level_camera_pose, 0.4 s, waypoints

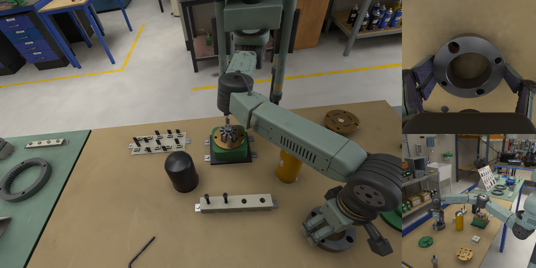R 237 581 155, 0 100 0, 96 0 30, 103. Base. Camera 600, -11 75 65, 99 15 0
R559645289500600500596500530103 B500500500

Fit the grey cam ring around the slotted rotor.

R556612293500600500599500515090
